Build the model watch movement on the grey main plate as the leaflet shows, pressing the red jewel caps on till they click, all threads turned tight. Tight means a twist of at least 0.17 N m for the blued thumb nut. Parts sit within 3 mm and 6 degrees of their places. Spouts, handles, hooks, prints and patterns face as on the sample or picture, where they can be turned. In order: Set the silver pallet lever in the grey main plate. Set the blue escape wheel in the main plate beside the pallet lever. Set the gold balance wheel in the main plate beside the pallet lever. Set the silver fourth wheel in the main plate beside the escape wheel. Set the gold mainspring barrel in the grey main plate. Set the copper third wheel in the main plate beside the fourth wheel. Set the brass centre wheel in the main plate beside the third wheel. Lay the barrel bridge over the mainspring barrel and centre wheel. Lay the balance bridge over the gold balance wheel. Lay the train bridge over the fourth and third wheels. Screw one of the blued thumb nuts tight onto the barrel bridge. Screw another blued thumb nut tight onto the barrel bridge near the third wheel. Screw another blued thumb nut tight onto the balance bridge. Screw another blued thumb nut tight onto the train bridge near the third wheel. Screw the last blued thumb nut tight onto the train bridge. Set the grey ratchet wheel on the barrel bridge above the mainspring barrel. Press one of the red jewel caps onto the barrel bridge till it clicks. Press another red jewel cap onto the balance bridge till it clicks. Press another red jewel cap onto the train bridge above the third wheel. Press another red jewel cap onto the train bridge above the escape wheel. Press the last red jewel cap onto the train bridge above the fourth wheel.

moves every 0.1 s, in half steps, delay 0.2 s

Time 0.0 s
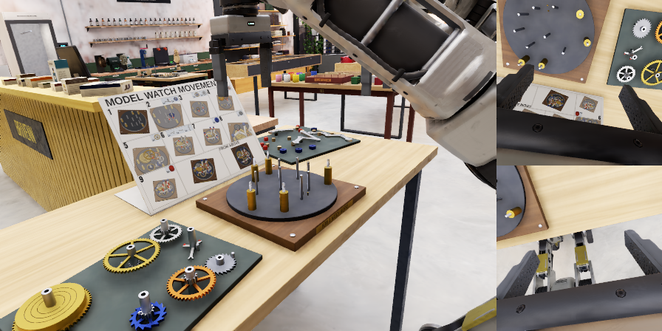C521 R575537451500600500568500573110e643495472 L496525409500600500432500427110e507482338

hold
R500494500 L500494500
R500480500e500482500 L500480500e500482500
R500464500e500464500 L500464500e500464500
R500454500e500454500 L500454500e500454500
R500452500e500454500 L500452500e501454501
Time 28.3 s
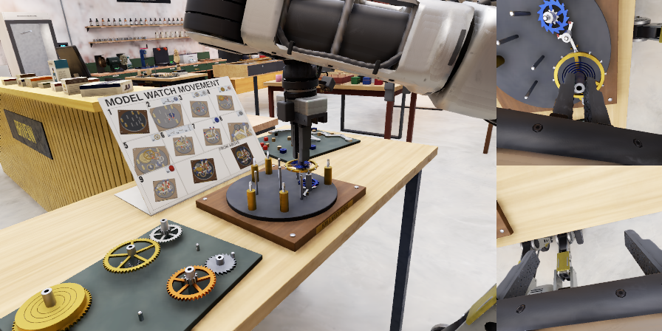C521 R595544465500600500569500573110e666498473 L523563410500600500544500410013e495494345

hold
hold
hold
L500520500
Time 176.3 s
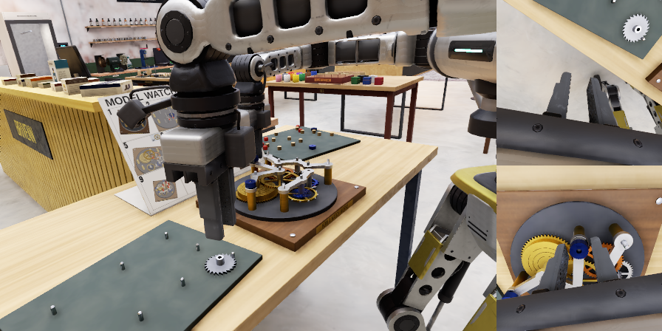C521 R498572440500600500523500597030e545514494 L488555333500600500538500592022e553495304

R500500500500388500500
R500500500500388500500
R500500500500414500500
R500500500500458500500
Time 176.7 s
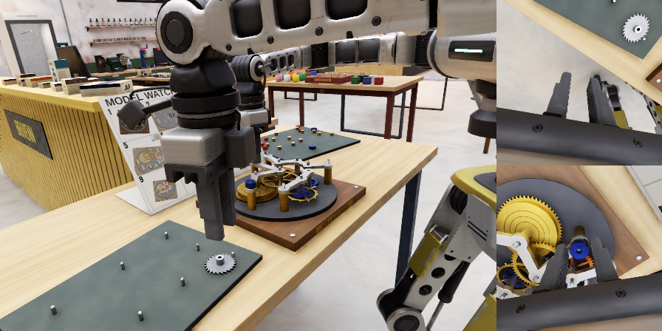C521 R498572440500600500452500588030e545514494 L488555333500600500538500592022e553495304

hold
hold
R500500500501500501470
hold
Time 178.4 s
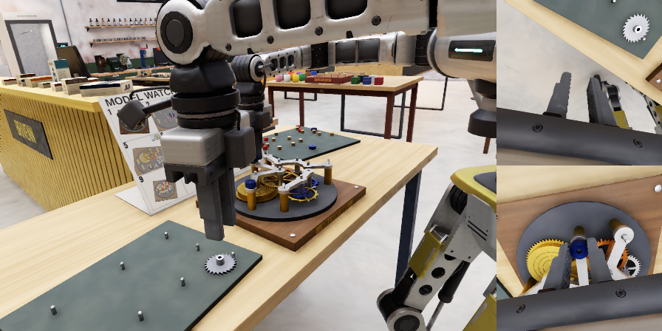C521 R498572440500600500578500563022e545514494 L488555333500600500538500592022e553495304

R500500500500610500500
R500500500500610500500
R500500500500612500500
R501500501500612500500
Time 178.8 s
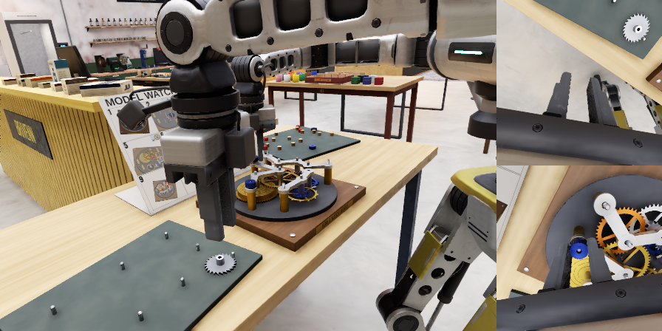C521 R498572440500600500599500485022e545514494 L488555333500600500538500592022e553495304

R501500501500612500500e500496503
R501500501500612500500
R500500500500612500500
R500500500500610500500
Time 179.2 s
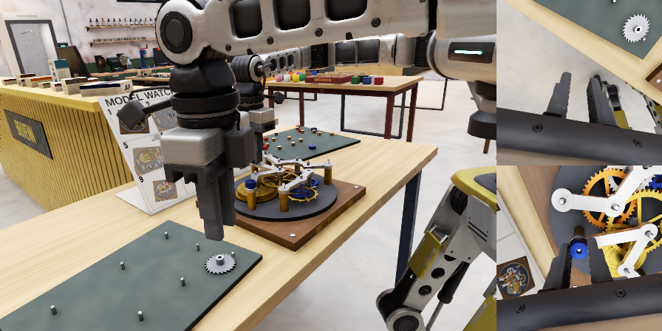C521 R497572440500600500555500417022e545514494 L488555333500600500538500592022e553495304

R500500500500610500500
R503500500500612500500
R501500499500612500500e500494503
R501500499500612500500
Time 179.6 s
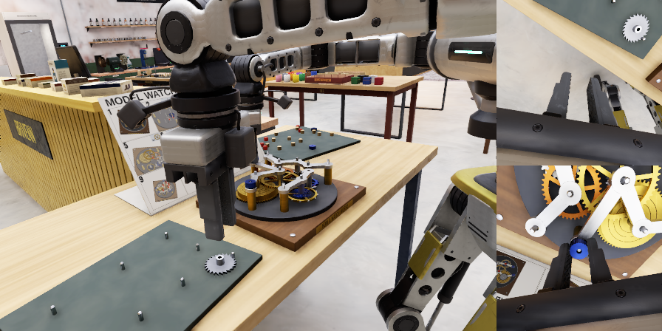C521 R497572440500600500476500403022e545514494 L488555333500600500538500592022e553495304

R501500499500612500500
R501500499500610500500
R501500499500610500500
R501500499500612500500
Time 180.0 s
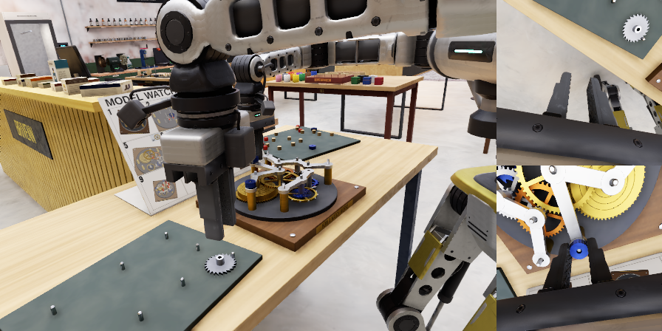C521 R498572440500600500412500453022e545514494 L488555333500600500538500592022e553495304

R501500499500612500500e500494500 Le500502500
R501500499500586500500
R500500500500542500500
hold
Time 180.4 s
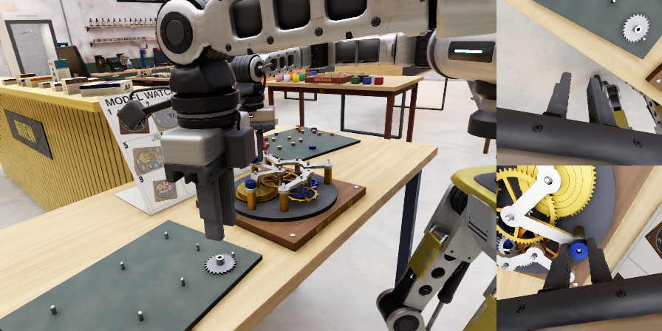C521 R498572440500600500405500531022e545513494 L488555333500600500539500592022e553495304

hold
R500500500500500500510
R500500500500500500509
hold
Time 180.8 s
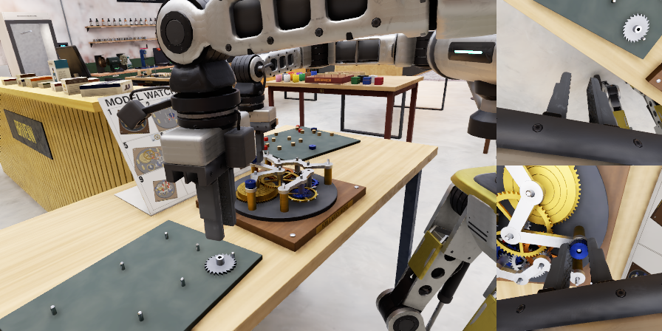C521 R498572440500600500409500541023e545513494 L488555333500600500538500592022e553495304

hold
R500500500500492500500
R500500500500454500500
R500500500500412500500
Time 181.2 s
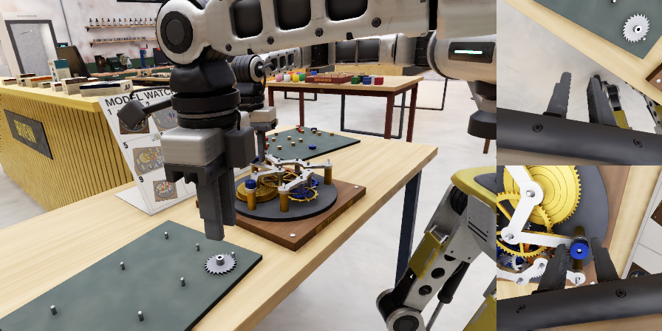C521 R498572440500600500408500540031e545513494 L488555333500600500538500592022e553495304

R500500500500394500500
R500500500500390500500
R500500500500388500500
R500500500500388500500
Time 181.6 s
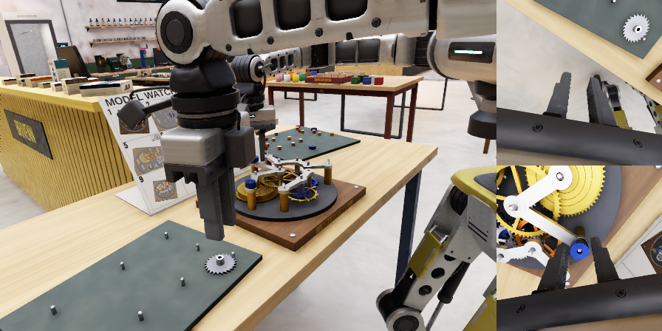C521 R498572440500600500402500478031e545514494 L488555333500600500538500592022e553495304

R500500500500388500500
R500500500500388500500
R500500500500390500500
R500500500500390500500
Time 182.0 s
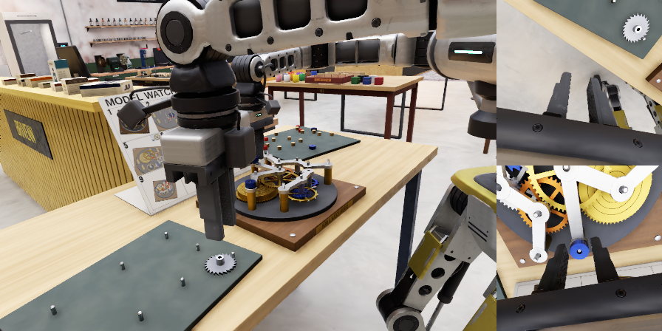C521 R498572440500600500451500413031e545514494 L488555333500600500538500592022e553495304

R500500500500388500500e500494500 Le500502500
R500500500500388500500
R500498500500388500500
R500500500500390500500
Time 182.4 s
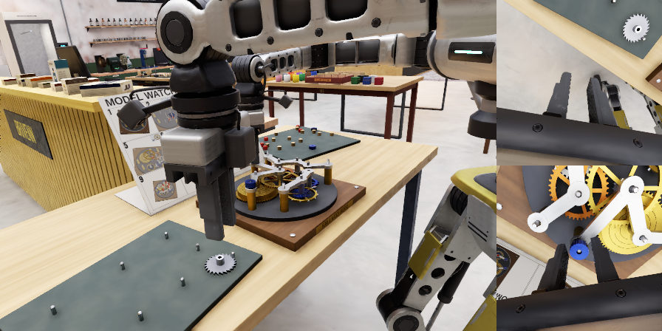C521 R498572440500600500531500405031e545514494 L488555333500600500539500592022e553496304

R500500500500390500500
R500500500500388500500
R500500500500388500500
R500500500500388500500
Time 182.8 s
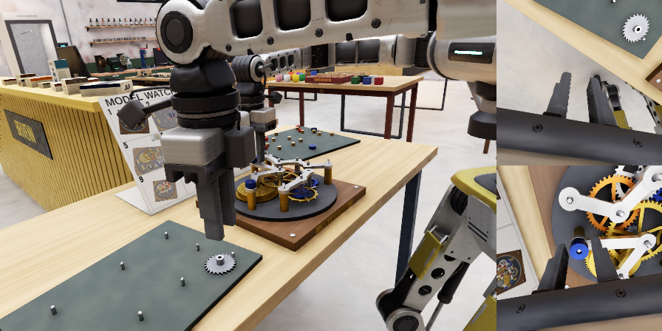C521 R498572440500600500595500469031e545514494 L488555333500600500538500592022e553496304

R500500500500390500500
R500500500500390500500
R500500500500388500500e497496500
R500500500500388500500
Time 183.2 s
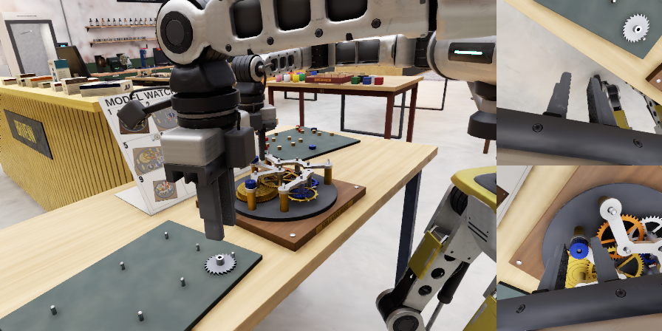C521 R498572440500600500592500539031e545515494 L488555333500600500538500592022e553496304

R500500500500388500500
R500500500500388500500
R500500500500390500500
R500500500500390500500
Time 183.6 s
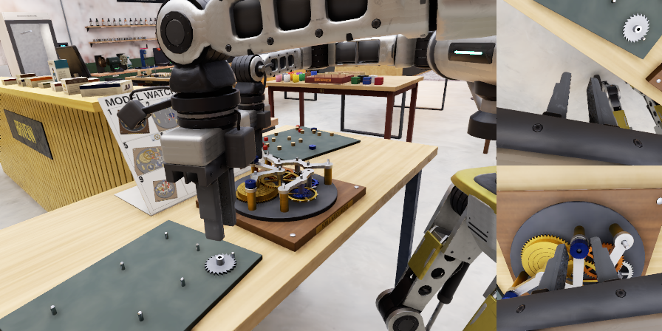C521 R498572440500600500522500597031e545514494 L488555333500600500538500592022e553496304

R500500500500388500500
R500500500500396500500
R500500500501436501500
R500500500501476501500
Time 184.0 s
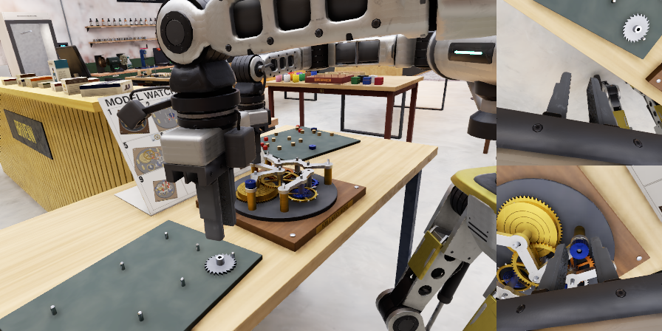C521 R498572440500600499445501584031e545515494 L488555333500600500538500592022e553496304

hold
R500500500500500500470
hold
hold
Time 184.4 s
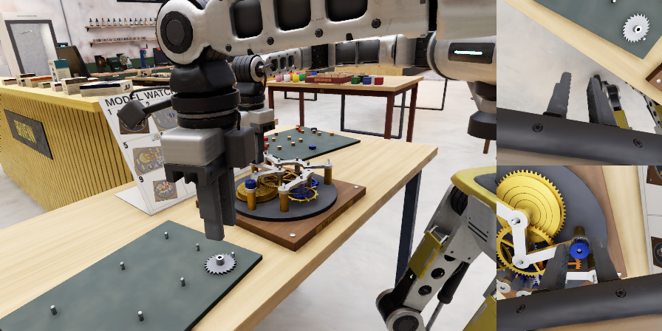C521 R498572440500600500436500577031e545515494 L488555333500600500538500592022e553496304

hold
R500500500500508500500
R500500500500546500500e499494499
R500500500500588500500
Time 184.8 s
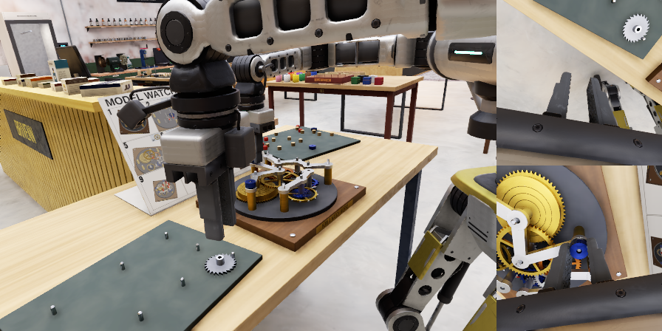C521 R498572440500600500437500578021e545515494 L488555333500600500538500592022e553496304

R500500500500608500500
R500500500500610500500
R500500500500612500500
R500500500500612500500
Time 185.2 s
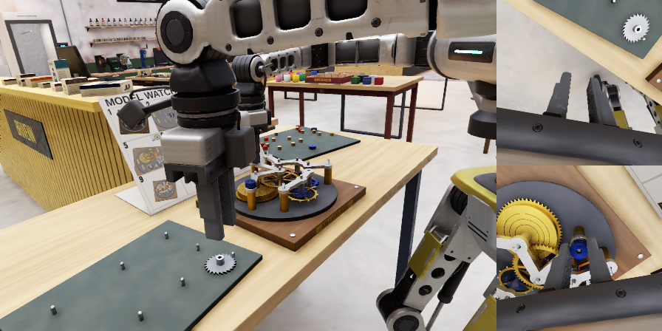C521 R498572440500600500506500600021e545514494 L488555333500600500538500592022e553495304

R500500500500612500500e500494503
R500500500500612500500
R500500500500612500500
R500500500500610500500
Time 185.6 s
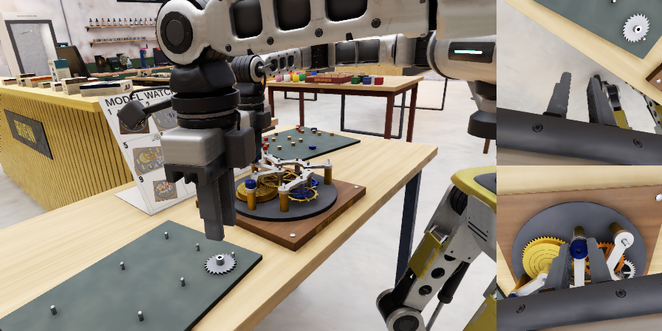C521 R498572440500600500578500563021e545514494 L488555333500600500538500592022e553496304

R500500500500610500500
R500500500500612500500
R500500500500612500500
R500500500500612500500e502496504
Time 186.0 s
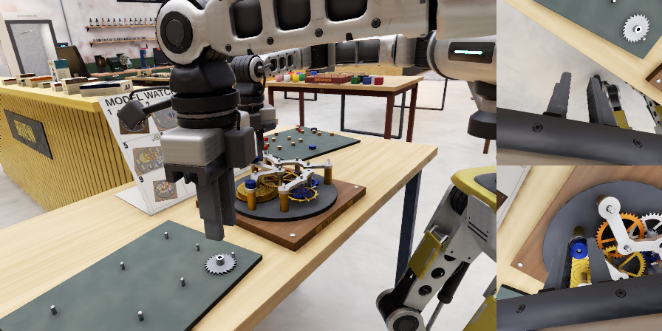C521 R498572440500600500600500495021e545514494 L488555333500600500538500592022e553496304

R501500501500612500500
R501500501500612500500
R501500501500610500500
R500500500500610500500
